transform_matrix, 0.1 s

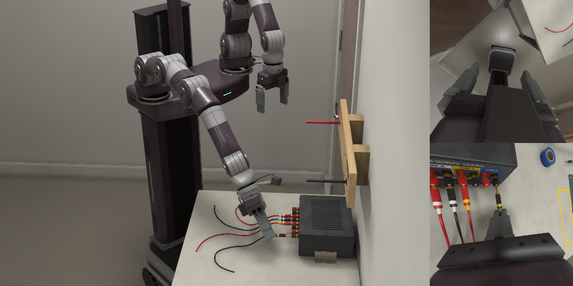R 740 -251 52, 62 1 -78, 62 -62 48, 4. L 409 61 253, 0 0 -100, 0 -100 0, 94. Camera 1771 -1184 1100, -71 52 -47, 61 79 -4
right matrix: 0.476 0.619 0.625 0.740 0.785 -0.619 0.015 -0.251 0.396 0.483 -0.781 0.052; gripper: 0.004
left matrix: 1.000 0.000 -0.002 0.409 0.000 -1.000 0.001 0.061 -0.002 -0.001 -1.000 0.253; gripper: 0.094

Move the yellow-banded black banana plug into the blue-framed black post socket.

right matrix: 0.476 0.620 0.624 0.743 0.785 -0.619 0.015 -0.249 0.395 0.483 -0.781 0.052; gripper: 0.000
left matrix: 1.000 0.000 -0.001 0.409 0.000 -1.000 0.001 0.061 -0.001 -0.001 -1.000 0.253
